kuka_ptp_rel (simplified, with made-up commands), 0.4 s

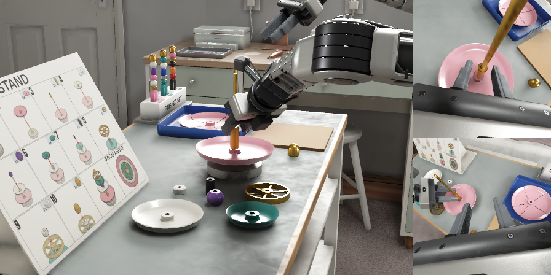R joints 108 78 -89 108 -79 56 -3, 505 -296 270, 64 42 -64, 55 -83 0, 42. L joints 98 13 -112 87 -119 28 50, 554 -101 100, 50 -58 -64, -76 -66 0, 36. Torso joints 343. Base. Camera 352 1195 484, 19 -94 -30, -98 -20 0

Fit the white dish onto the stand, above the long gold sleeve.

R: PTP_REL {A1 0.02, A2 -0.05, A3 0.02, A4 -0.12, A5 0.08, A6 0.06, A7 -0.07}
L: PTP_REL {A1 3.07, A2 11.66, A3 -0.72, A4 11.38, A5 -5.62, A6 3.25, A7 6.34}
L: GRIP(45.9)
